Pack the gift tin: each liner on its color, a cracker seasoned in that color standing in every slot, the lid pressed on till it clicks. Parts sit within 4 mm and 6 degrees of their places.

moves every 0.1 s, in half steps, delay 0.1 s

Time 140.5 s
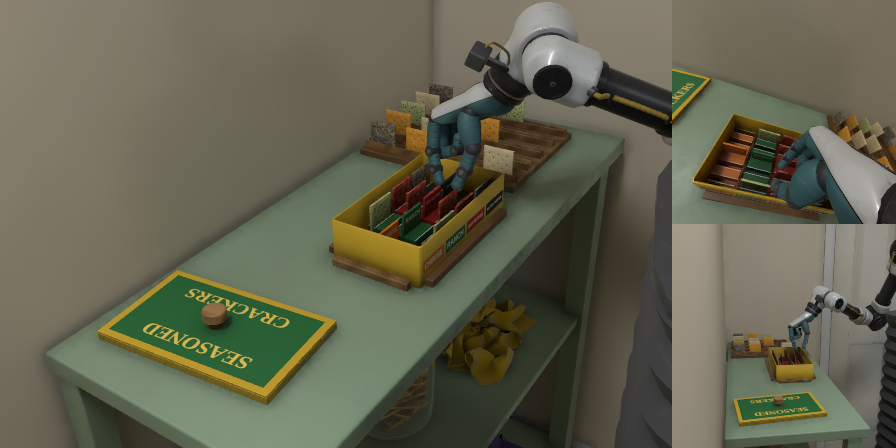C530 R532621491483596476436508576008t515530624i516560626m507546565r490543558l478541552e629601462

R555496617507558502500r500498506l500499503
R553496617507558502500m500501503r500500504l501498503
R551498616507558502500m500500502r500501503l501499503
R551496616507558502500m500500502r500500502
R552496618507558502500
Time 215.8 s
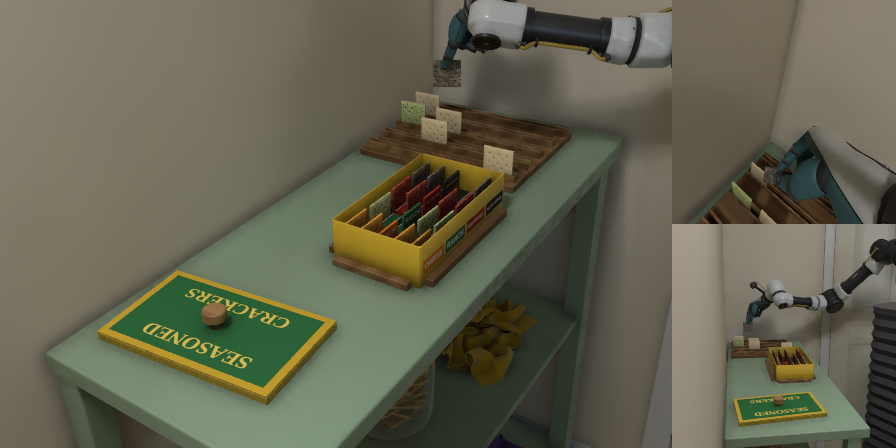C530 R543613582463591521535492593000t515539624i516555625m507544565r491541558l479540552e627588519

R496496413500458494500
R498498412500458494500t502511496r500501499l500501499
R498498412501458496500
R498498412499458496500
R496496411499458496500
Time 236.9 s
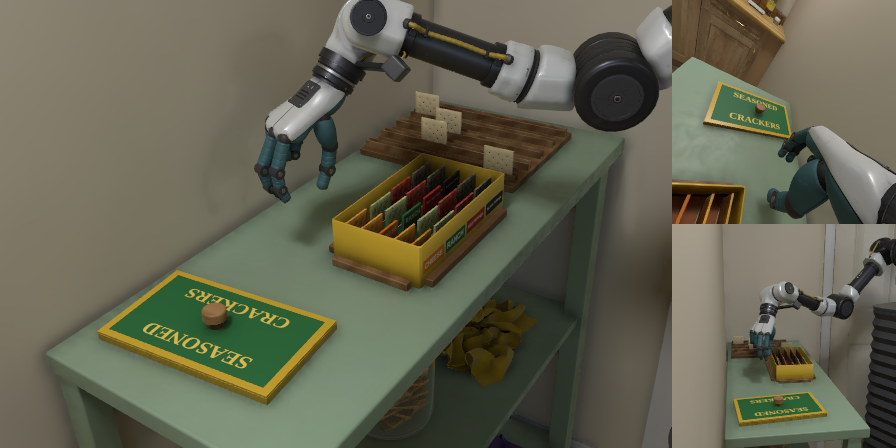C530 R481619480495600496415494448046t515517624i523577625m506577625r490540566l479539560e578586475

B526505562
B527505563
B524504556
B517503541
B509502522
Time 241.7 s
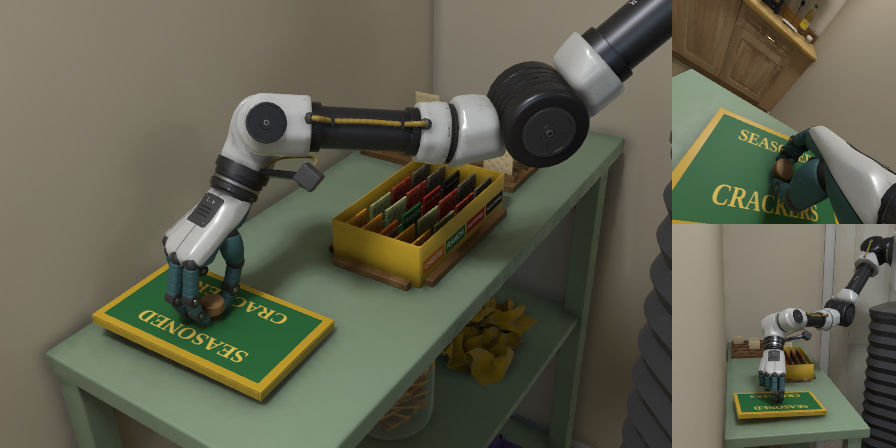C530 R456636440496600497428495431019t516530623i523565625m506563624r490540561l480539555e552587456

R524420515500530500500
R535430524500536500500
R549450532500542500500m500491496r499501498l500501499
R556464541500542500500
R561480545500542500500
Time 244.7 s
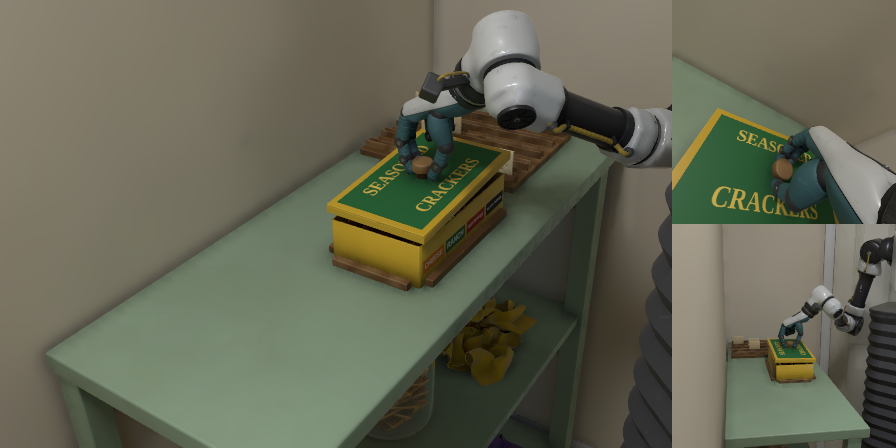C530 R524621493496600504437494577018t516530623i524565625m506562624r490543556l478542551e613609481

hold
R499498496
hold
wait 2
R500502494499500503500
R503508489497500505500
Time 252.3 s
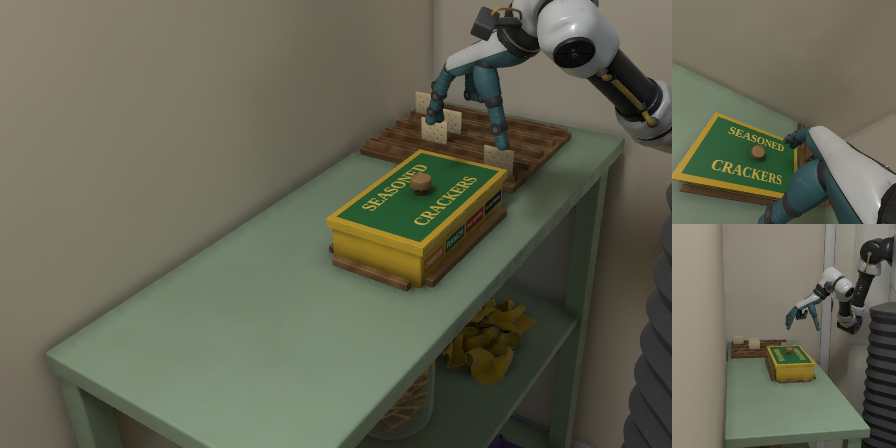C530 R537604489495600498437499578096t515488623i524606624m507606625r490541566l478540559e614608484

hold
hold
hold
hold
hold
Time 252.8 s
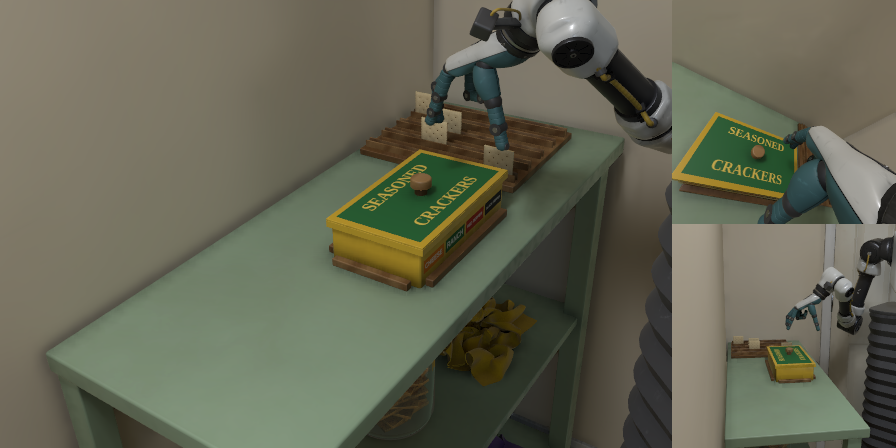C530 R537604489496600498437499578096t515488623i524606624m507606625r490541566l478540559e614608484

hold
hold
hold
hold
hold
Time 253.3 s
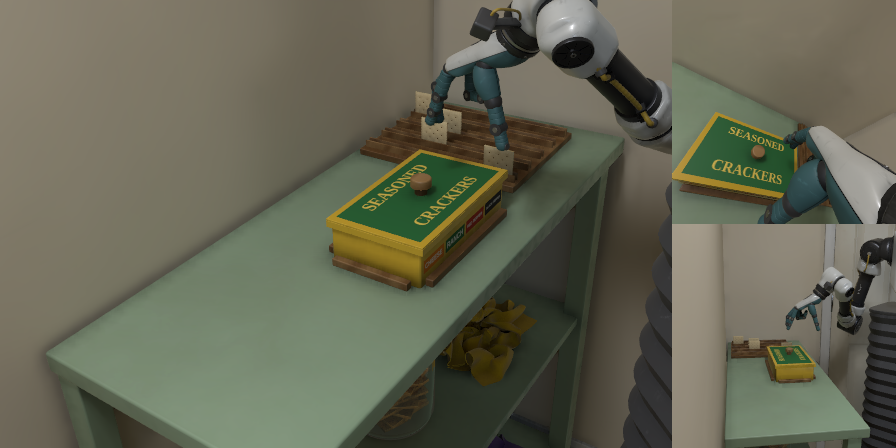C530 R537604489496600498437499578096t515488623i524606624m507606625r490541566l478540559e614608484

done
